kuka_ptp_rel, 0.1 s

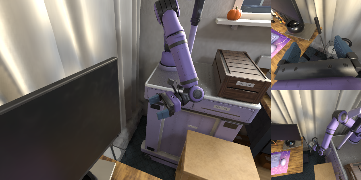R joints -86 52 31 106 69 -89 147, 188 603 1037, 78 56 -26, 59 -81 0, 94. Camera 97 1081 1454, 31 -77 -56, -93 -37 0

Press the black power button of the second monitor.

; hold
